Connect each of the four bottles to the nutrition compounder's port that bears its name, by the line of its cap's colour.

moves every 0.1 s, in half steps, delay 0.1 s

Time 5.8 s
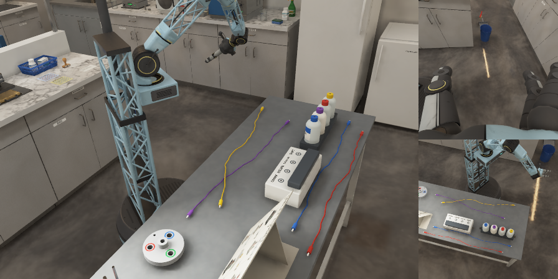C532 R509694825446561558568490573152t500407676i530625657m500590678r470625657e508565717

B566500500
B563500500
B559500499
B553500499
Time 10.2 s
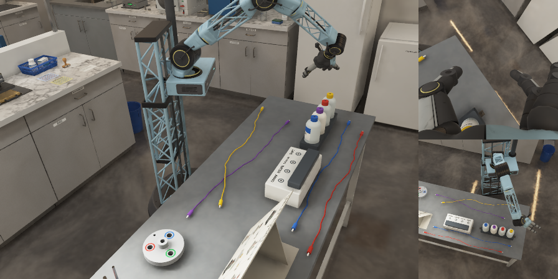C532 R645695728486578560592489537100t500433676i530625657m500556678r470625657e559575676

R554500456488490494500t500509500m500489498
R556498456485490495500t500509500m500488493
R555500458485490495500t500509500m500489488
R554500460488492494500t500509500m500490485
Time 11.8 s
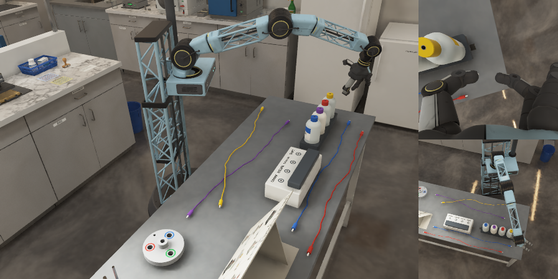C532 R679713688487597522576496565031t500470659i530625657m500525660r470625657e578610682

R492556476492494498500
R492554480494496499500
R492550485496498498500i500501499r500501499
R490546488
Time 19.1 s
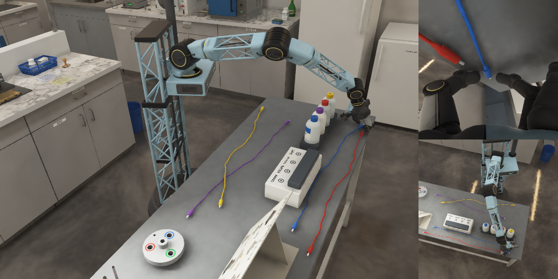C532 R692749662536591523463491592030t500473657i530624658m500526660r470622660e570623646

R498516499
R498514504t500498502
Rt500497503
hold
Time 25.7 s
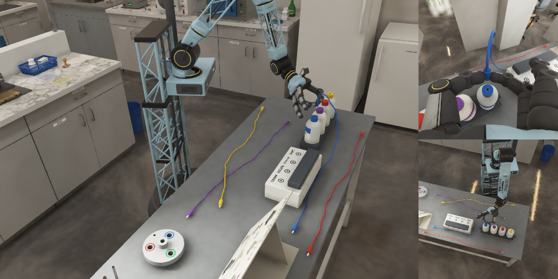C532 R614692622551542425417501444007t500482658i530594677m500512661r470594676e543554686

R499522502t500519487i500496501m500468475r500496502
R500506500t500516490i500494502m500472480r500492503
Rt500513492i500494502m500477484
Rt500511494i500499501m500480487r500498500
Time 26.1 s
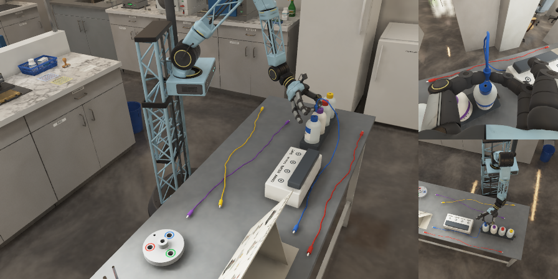C532 R614696622551542425418500443007t500482658i530590678m500512661r470589679e546557686

Ri500502499r500503499
Ri500504498r500505498
hold
Rt500511493i500503499r500504499
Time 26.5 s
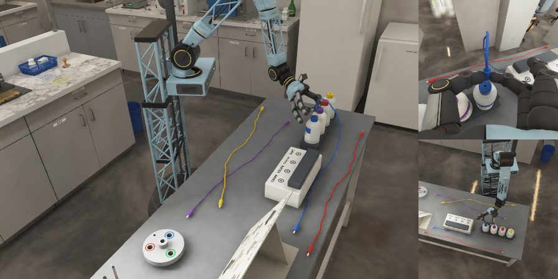C532 R614696622551542425417500444007t500482658i530591677m500512661r470591678e545557686

hold
hold
hold
R500506504501500498500
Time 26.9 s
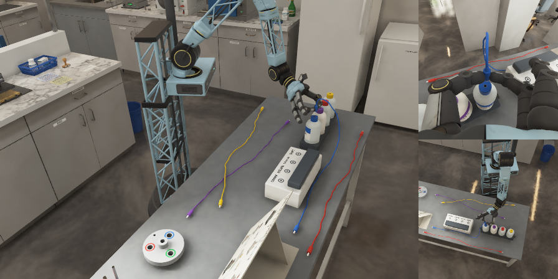C532 R614696622551542425417500444007t500482658i530594677m500512661r470594677e545557686

R499510506500500496500
R499514506498500495500
R500514504498500495500
R498512504
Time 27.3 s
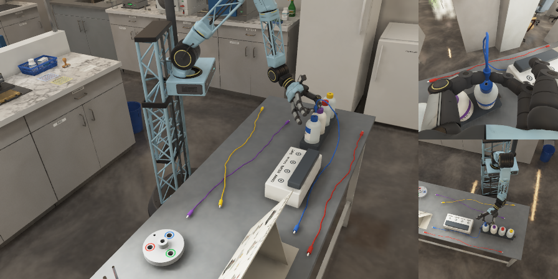C532 R614699623552540425417502444007t500482658i530594677m500512661r470594677e548560685

R499512502
R500512500
R500510500
R500510500
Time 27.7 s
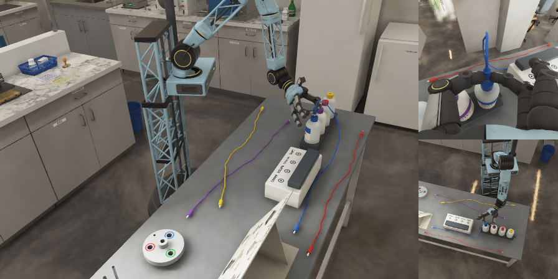C532 R614701624553539425417503444007t500482658i530594677m500512661r470594677e550562685

R500508500
R500506500
Rt500514492i500501500m500477484r500500499
Rt500516490m500473481
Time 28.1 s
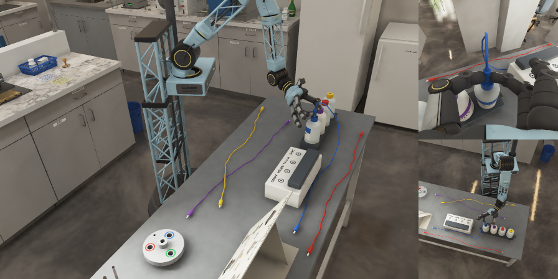C532 R614702624553539425417503444007t500482658i530594677m500512661r470594677e551563685

Rt500518488m500470477
R500504500t500521486m500466472
R500508500t500523484m500463469
R500512500500500500500
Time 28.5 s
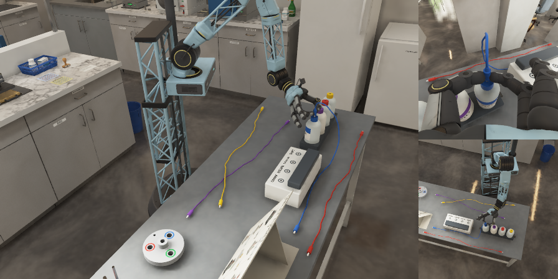C532 R614702624553539425417503444007t500482658i530595677m500512661r470594676e551563685

R500514500
R500516500
R502516501500500500500
R502516501
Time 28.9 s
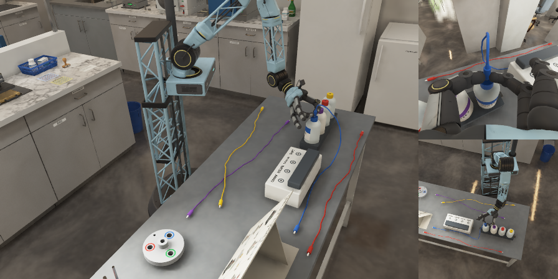C532 R614704624553539424417503444006t500482658i530595677m500512661r470594676e553565685

R500514500500500500500
hold
hold
hold
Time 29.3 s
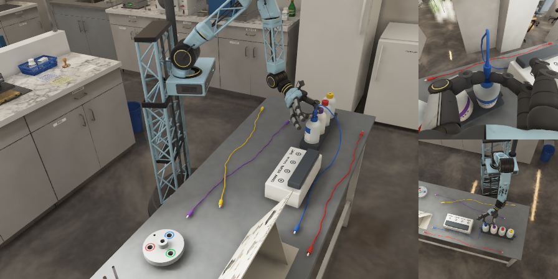C532 R614705624553538424417503444006t500482658i530595677m500512661r470594676e554565685

hold
R502510496
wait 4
Rt500524482
hold
hold
R502508496t500513492m500479487
R502504496t500499500m500499500
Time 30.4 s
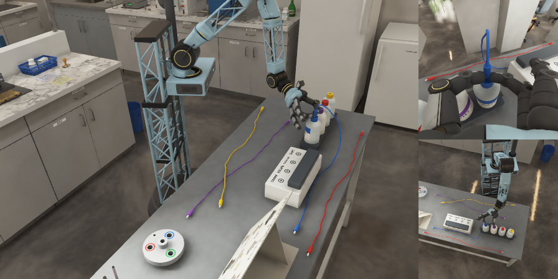C532 R614705624553538424417503444006t500482658i530595677m500512661r470594676e553565685

R503500495m500500501
R505492494499500502500t500499500m500501500
R507486495t500499500m500502500
R505482494499498502500t500498500i500502499m500502500r500502499
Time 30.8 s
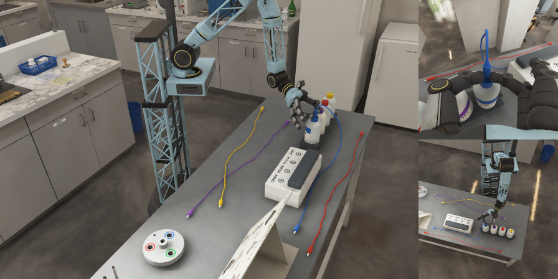C532 R615704623553539424417502444008t500481658i530595677m500512662r470594676e552564685

R504482496t500495500i500504498m500506500r500504498e488488494
R504482493499500502500t500492500i500516491m500510499r500516491e488488494
R504484493499500502500i500521487m500510498r500520489
R503486495t500498500i500520486m500504499r500516490
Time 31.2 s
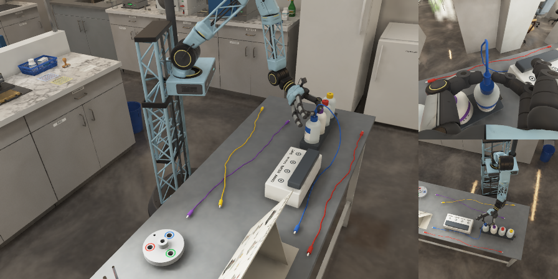C532 R616700622553539424418501443021t500475658i530605671m500520661r470604671e550561684

Rt500502500i500514490m500500499r500514490
Rt500504500i500509493m500498500r500510493
hold
Rr500503497
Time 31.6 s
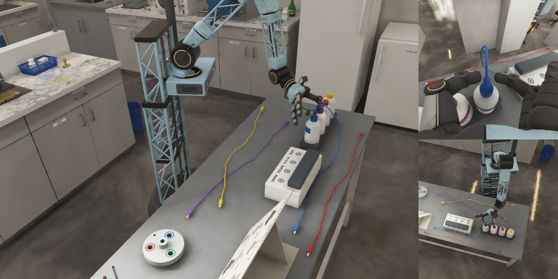C532 R616699621553539424418501443022t500476658i530623658m500521660r470622659e549560684

R500500500i500502498m500499500r500502498
R504500497t500504500m500495500
R506502496r500501499
Rt500504500m500495500
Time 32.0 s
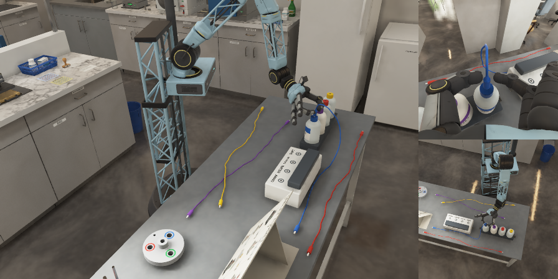C532 R616699621553539424418501443017t500478658i530621660m500518660r470625657e549560684

Rt500504500m500495500
R500500500t500504500m500495500
R499502497t500499499m500499499
Rt500506495i500501499m500488493r500497503
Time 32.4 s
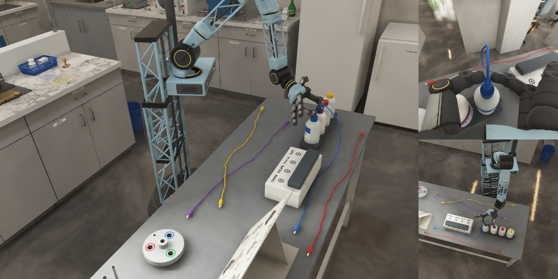C532 R617699621553539424418501443009t500482659i530621660m500514661r470624657e549561684

Rt500514490i500498502m500477484r500494505
Rt500522485i500495504m500468475r500493506
R499502502i500493506m500469476r500492506
R499506506t500519490i500492506m500474482r500492506
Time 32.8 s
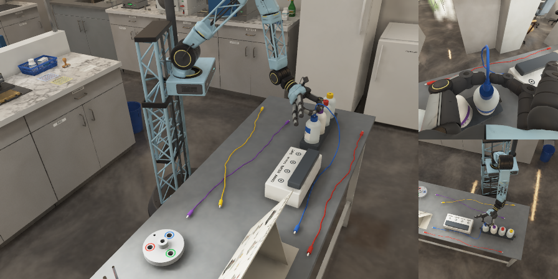C532 R617699620553539424418501443000t500488653i530617663m500505654r470618662e549561684

R499508506t500515493i500492506m500477485r500492506
R497508505t500495504i500510491m500504505r500510492
R496510503t500497503i500515488
R497510501t500505498i500511491m500493497r500507495
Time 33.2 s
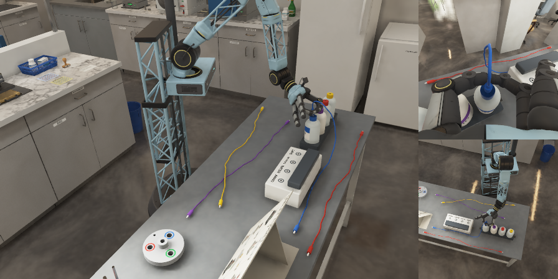C532 R616701621553539424418501443000t500486656i530614666m500506658r470618663e551562684

R500512500t500511494i500501499m500484490r500493505
R500510500i500493505r500492506
R500508500t500510495i500492506r500492506
R500504500i500492506m500485491r500492505
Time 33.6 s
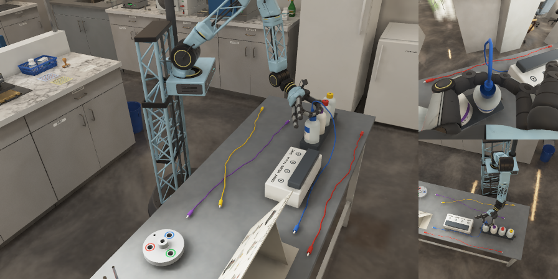C532 R616703621553539424418501443000t500488656i530616664m500505658r470615665e552564684

Rt500510495i500492505m500484490r500492505
Rt500511494i500492505m500483489r500492505
Ri500492505m500482489r500492505
Rt500511494i500493504r500493504
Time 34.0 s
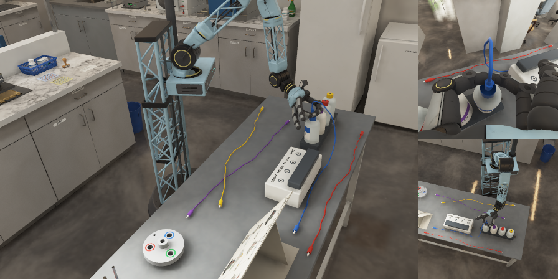C532 R616703621553539424418501443000t500489656i530607670m500506658r470606670e552564684

Rt500506496i500501499m500489493r500502499
Rt500496500i500514491m500504499r500515490
Rt500489502i500516489m500514501r500516489
Ri500515488m500514502r500516489
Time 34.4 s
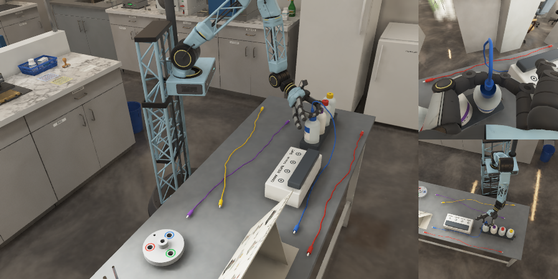C532 R616703621553539424418501443000t500487656i530612667m500508658r470611667e552564684

Ri500510491m500512502r500510492
Rt500496500r500507495
Rt500498500i500503498m500502500
R498500499m500499500
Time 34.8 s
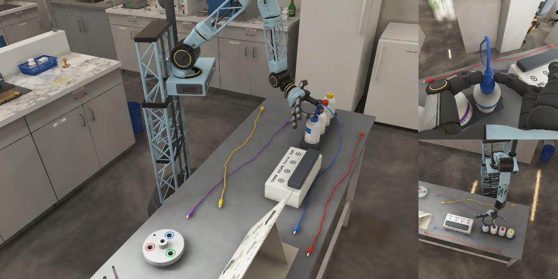C532 R616703621553539424418501443020t500478658i530624657m500522660r470624657e552564684

Ri500501500
Rm500499500
R500494500
R500488500
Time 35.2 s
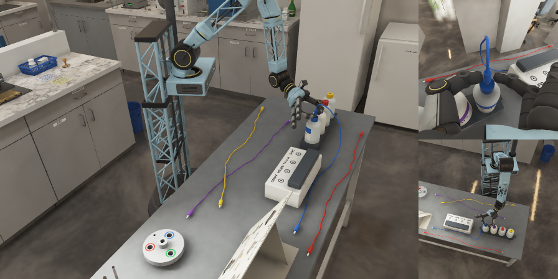C532 R616703621553539424418501443020t500477658i530625656m500521660r470625657e552564684

R498484499
R498484499
R500484500
R500486500
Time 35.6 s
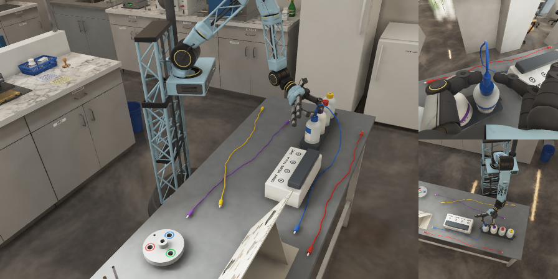C532 R616700621553539424418501443020t500477658i530625657m500521660r470625657e550561685

hold
R500498500
hold
hold
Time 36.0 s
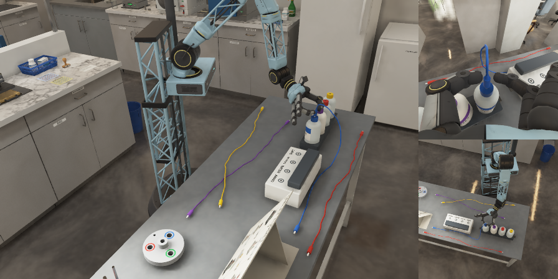C532 R616699621553539424418501443020t500477658i530625657m500521660r470625657e549560685

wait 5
R503500495t500504500m500496500
R505500491t500505500m500495500
R504502493t500505500m500495500
Rt500499500m500495500
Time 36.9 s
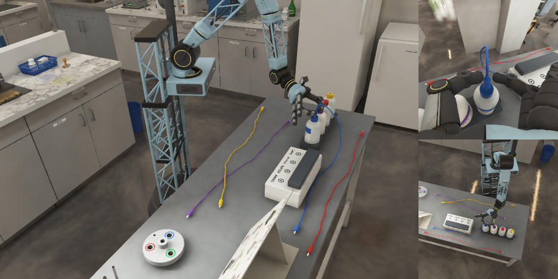C532 R617699620553539424418501443013t500480658i530625657m500517660r470625657e549561684

Rm500495500
Rt500500499m500499499
R501500498t500508496i500497502m500490494r500496503
Rt500513493i500493506m500484489r500493506
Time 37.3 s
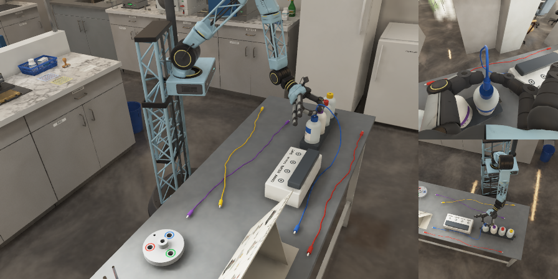C532 R617699620553539424418501443011t500479658i530625657m500513660r470625657e549561684

R499502502t500511494i500493506m500485491r500493506
Rt500511495i500492506m500485492r500492506
R498504504t500511495i500492506m500482490r500492506
R497508505t500513493i500492506m500479487r500492506
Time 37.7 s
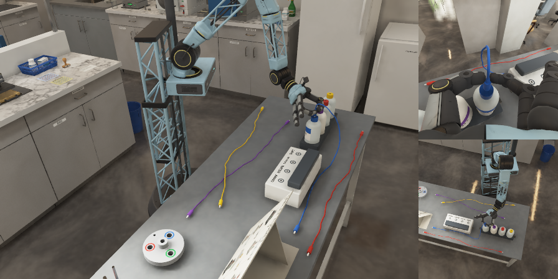C532 R617699620553539424418501443005t500483656i530615664m500512658r470615665e550561684

R497512505t500515492i500492505m500475484r500492505
R497514505t500517490i500492505m500472481r500492505
R498518504t500519489i500492505m500469478r500492505
R498520504499498502500t500520488i500492504m500467476r500492504
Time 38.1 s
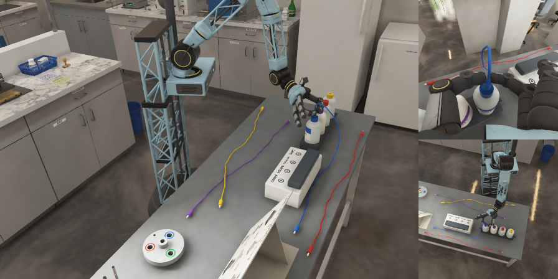C532 R616700620553538424418501443004t500484655i530606671m500512658r470606671e550562684

R498524504t500520488m500467475
R499522502t500519489i500496502m500473479r500496502
R500506500t500517491i500495502m500474481r500495502
Rt500495505i500524484m500503505r500524484
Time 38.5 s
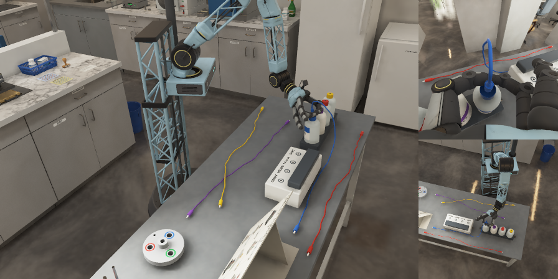C532 R616703621553539425418500442000t500489654i530599675m500505656r470598675e553564684

R498500499t500499502i500526483m500498501r500526483
Rt500506497i500515490m500489494r500515490
Rt500510495i500495504m500485490r500495504
Rt500510494i500492506m500485490r500492506
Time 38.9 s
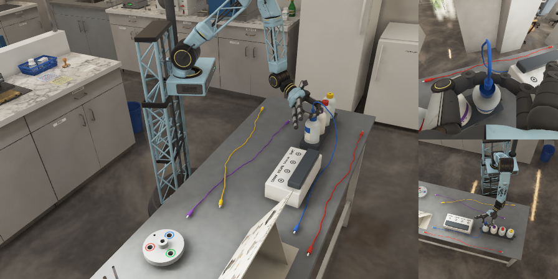C532 R616703621553539425418500442000t500487656i530619662m500505658r470619662e553564684

Rt500510495i500492506m500485491r500492506
Ri500492505r500492505
Ri500492505r500492505
hold
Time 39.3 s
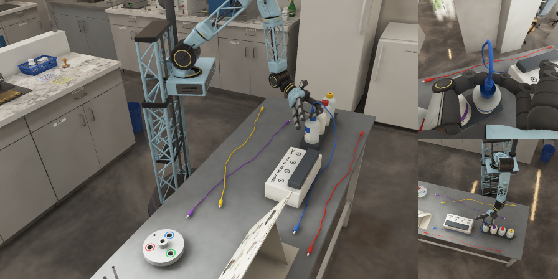C532 R616703621553539425418500442000t500488656i530608670m500505659r470608670e553564684

Rt500504497i500503498m500493494r500503498
R499500502t500495500i500514490m500506499r500514490
Rt500489501i500515489m500515501r500519486
Ri500514489m500514502
